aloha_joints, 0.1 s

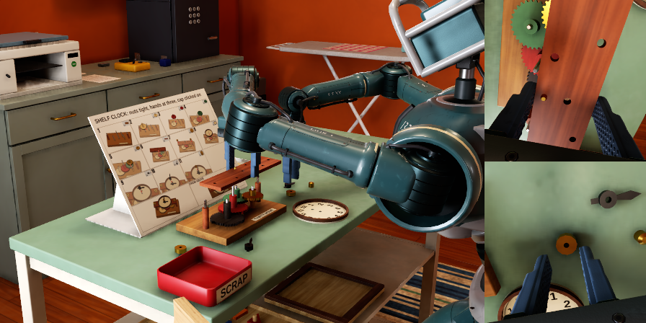R joints 102 47 -104 98 -82 84 -124, 479 -223 56, 0 0 -100, -10 -99 0, 31. L joints 104 13 -92 76 103 -94 -35, 500 19 146, 1 0 -100, -99 15 -1, 59. Torso joints 256. Base. Camera -147 1251 604, 44 -84 -30, -89 -46 0
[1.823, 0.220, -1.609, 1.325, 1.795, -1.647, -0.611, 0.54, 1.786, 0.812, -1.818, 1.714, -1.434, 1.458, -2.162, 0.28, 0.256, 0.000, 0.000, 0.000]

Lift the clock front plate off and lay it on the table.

[1.811, 0.360, -1.606, 1.601, 1.795, -1.619, -0.477, 0.45, 1.819, 0.760, -1.794, 1.687, -1.396, 1.497, -2.130, 0.27, 0.256, 0.000, 0.000, 0.000]
